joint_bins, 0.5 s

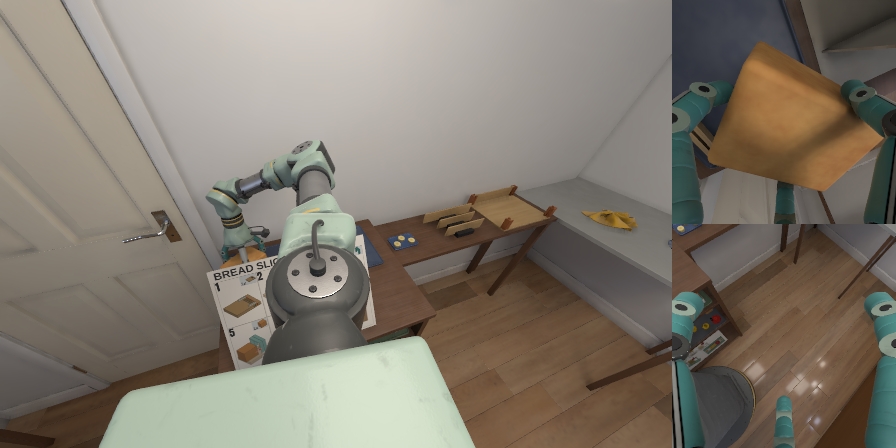R joints 92 48 -73 140 -132 79 -41, 434 -61 410, 48 56 -67, 54 -80 -28, 142, tips 0 -82 147, 71 41 147, -71 41 147. L joints 89 82 116 88 -78 -83 -35, -169 617 131, 4 -18 -98, 28 -94 19, 103, tips 0 63 148, 50 -26 147, -52 -28 148. Torso joints 508. Base. Head 80 40. Camera 38 86 712, 13 75 -65, 98 -17 0

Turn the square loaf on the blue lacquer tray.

128 128 128 128 128 128 128 255 128 128 128 128 128 128 128 128 128 135 112 112 138 144 118 206 150 128 121 127 123 130 128 132 131 127 128 128 128 128 128 128
